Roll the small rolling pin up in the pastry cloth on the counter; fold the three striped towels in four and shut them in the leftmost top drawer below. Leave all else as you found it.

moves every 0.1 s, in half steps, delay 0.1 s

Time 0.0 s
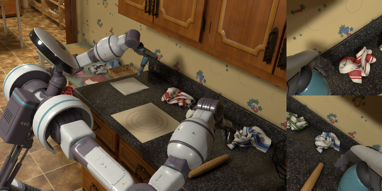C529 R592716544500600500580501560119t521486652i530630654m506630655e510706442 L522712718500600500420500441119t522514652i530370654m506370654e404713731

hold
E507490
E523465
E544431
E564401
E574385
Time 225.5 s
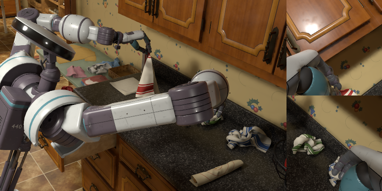C529 R593707584500600501563499578059t521518654i530598654m506598655e540619459 L516663679558577527431564468000t524450654i533434655m507441653e356637695

hold
hold
hold
hold
hold
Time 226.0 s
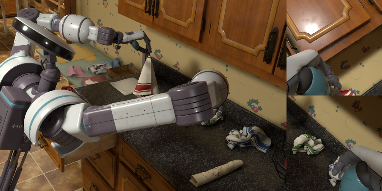C529 R593707584500600501563499578059t521518654i530598654m506598655e540619459 L516663679558577527431564468000t524450654i533434655m507441653e356637695

hold
hold
hold
hold
hold
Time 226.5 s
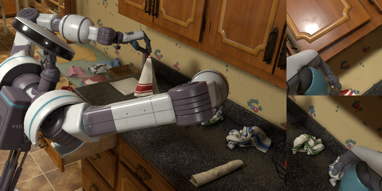C529 R593707584500600501563499578059t521518654i530598654m506598655e540619459 L516663679558577527431564468000t524450654i533434655m507441653e356637695

hold
hold
hold
hold
hold
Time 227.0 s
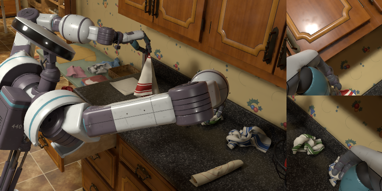C529 R593707584500600501563499578059t521518654i530598654m506598655e540619459 L516663679558577527431564468000t524450654i533434655m507441653e356637695

hold
hold
hold
hold
hold
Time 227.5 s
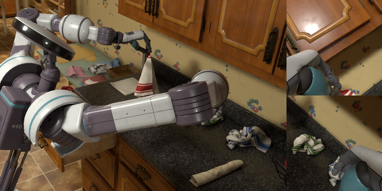C529 R593707584500600501563499578059t521518654i530598654m506598655e540619459 L516663679558577527431564468000t524450654i533434655m507441653e356637695

hold
hold
hold
hold
hold
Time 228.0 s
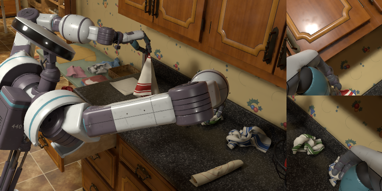C529 R593707584500600501563499578059t521518654i530598654m506598655e540619459 L516663679558577527431564468000t524450654i533434655m507441653e356637695

hold
hold
hold
hold
hold
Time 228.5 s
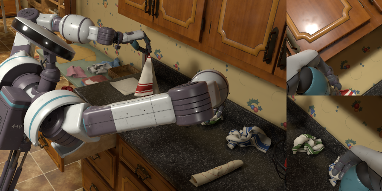C529 R593707584500600501563499578059t521518654i530598654m506598655e540619459 L516663679558577527431564468000t524450654i533434655m507441653e356637695

hold
hold
hold
hold
hold
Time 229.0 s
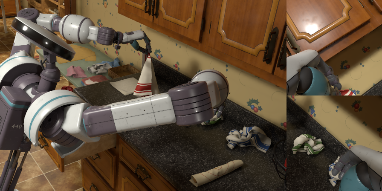C529 R593707584500600501563499578059t521518654i530598654m506598655e540619459 L516663679558577527431564468000t524450654i533434655m507441653e356637695

hold
hold
hold
hold
hold
hold
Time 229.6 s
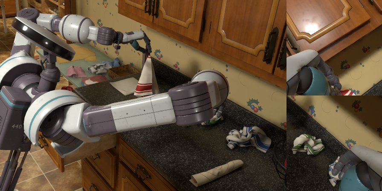C529 R593707584500600501563499578059t521518654i530598654m506598655e540619459 L516663679558577527431564468000t524450654i533434655m507441653e356637695

hold
hold
hold
hold
hold
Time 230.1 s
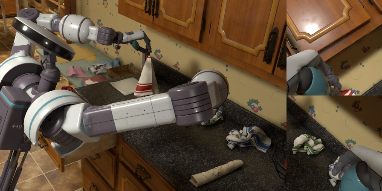C529 R593707584500600501563499578059t521518654i530598654m506598655e540619459 L516663679558577527431564468000t524450654i533434655m507441653e356637695

hold
hold
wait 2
R493502502506502505500
R487504508510502510500i500499500m500499500
R483504510514504515500
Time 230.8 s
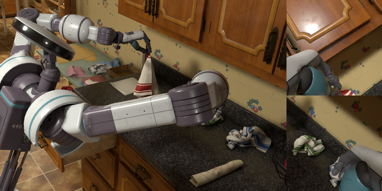C529 R592707585498600504563498577059t521518654i530598654m506598655e540620459 L516663680558577527431564468000t524450654i533434655m507441653e356637695

R480504513515504516500t500501500
R475504517518504516500m500499500
R471506519520504517500i500499500m500499500
R469508522520504520500m500499500
R467508525522504521500t500502500i500499500m500498500
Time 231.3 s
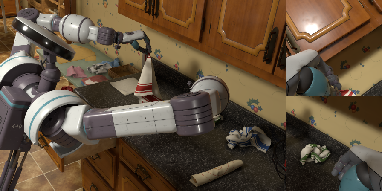C529 R585709589484597518566497575058t521519654i530597655m506597655e541625455 L516663679558577527431564468000t524450654i533434655m507441653e356637695

R463508530522506521500t500504499i500498500
R459510532523506522500t500501500i500499500
R455508537523506522500t500503500i500498500m500499500
R454510538525506523500t500501500m500499500
R453510543525504523500t500503500i500498500m500498500
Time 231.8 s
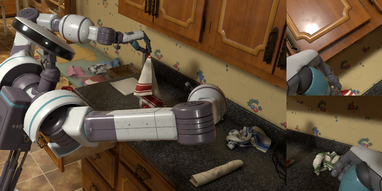C529 R574710599468587537571496571052t522522653i530595655m506595655e543632453 L516663679558577527431564468000t524450654i533434655m507441653e356637695

R452512541525504523500t500501500
R452510544525506523500
R448512546525506523500i500499500m500499500
R445512551523506522500
R444512556522506521500i500499500m500499500
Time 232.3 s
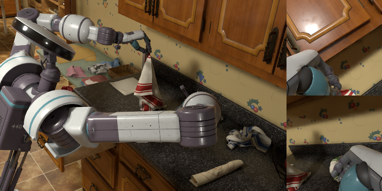C529 R562712610455571554574496567049t522524653i530593655m506593655e546637457 L516663679558577527431564468000t524450654i533434655m507441653e356637695

R443508557520504520500
R443510557519504519500t500501500i500499500m500499500
R444512556518504516500
R447510555518504516500i500499500m500499500e511494573
R450508555515504516500e520534547
